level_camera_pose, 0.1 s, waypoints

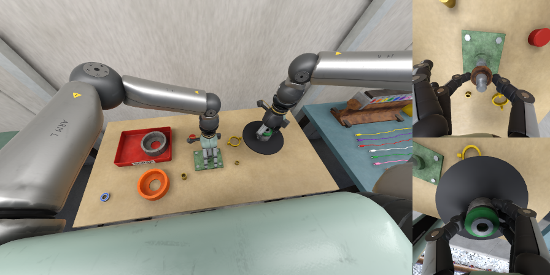R 268 522 372, 0 100 0, 81 0 58, 51, tips 0 -33 144, 23 26 146, 0 36 146, -23 27 146. L 10 624 339, 0 100 0, -13 0 99, 36, tips 0 28 145, 23 -89 138, 0 -26 146, -23 -90 139. Base. Head -7 56. Camera 741, 0 83 55, 100 0 0
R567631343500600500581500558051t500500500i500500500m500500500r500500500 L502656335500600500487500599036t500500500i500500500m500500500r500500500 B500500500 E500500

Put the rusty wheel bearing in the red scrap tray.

R567630343500600500581500559036t500535488i500485496m500473491r500483496 L502651335500600500488500599022t500487496i500504503m500520494r500501500
